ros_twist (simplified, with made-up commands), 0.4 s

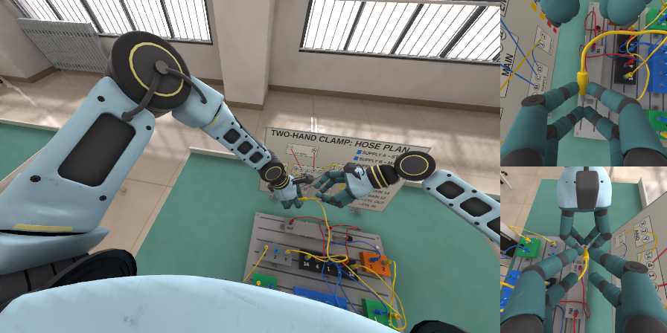R 407 -166 309, -5 69 -72, 100 8 0, 14, tips 19 -15 131, 19 15 131, -19 15 131, -19 -15 131. L 405 -98 234, 4 -50 -86, -100 -9 0, 5, tips 19 9 130, 19 -12 131, -19 -4 130, -19 6 130. Base. Camera 127 11 780, 58 11 -81, 18 -98 0

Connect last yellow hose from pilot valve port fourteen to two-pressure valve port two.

right_twist: {linear: {x: 0.001, y: 0.000, z: 0.001}, angular: {x: 0.01, y: 0.00, z: 0.00}}
right_gripper: {position: 0.014}
right_thumb: {thumb_x: 0.000, thumb_y: 0.000, thumb_z: 0.000}
right_index: {index_x: 0.000, index_y: 0.000, index_z: 0.000}
right_middle: {middle_x: 0.000, middle_y: 0.000, middle_z: 0.000}
right_ring: {ring_x: 0.000, ring_y: 0.000, ring_z: 0.000}
left_twist: {linear: {x: 0.000, y: -0.003, z: -0.001}, angular: {x: 0.00, y: 0.00, z: 0.00}}
left_gripper: {position: 0.000}
left_thumb: {thumb_x: 0.000, thumb_y: 0.000, thumb_z: 0.000}
left_index: {index_x: 0.000, index_y: 0.000, index_z: 0.000}
left_middle: {middle_x: 0.000, middle_y: 0.000, middle_z: 0.000}
left_ring: {ring_x: 0.000, ring_y: 0.000, ring_z: 0.000}
cmd_vel: {linear: {x: 0.000, y: 0.000}, angular: {z: 0.000}}
